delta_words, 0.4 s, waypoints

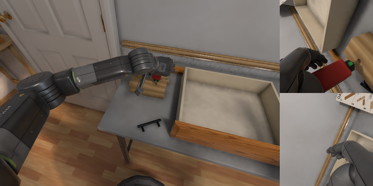R 454 197 143, -60 -11 80, 72 35 59, 96, tips 15 -12 123, 21 106 124, 4 106 125, -13 107 122, -28 104 102. L 82 416 492, -9 59 80, -97 -22 6, 84, tips 15 2 124, 21 -96 126, 4 -97 125, -12 -97 122, -28 -97 106. Base. Head 5 48. Camera 583, 0 77 64, 100 0 0

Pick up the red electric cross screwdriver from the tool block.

R near 1 tipaway 0t500500500 L left 2 down 15 away 21 tipaway 0 close 1t500500500i500500500m500500500r500499500 B500500500
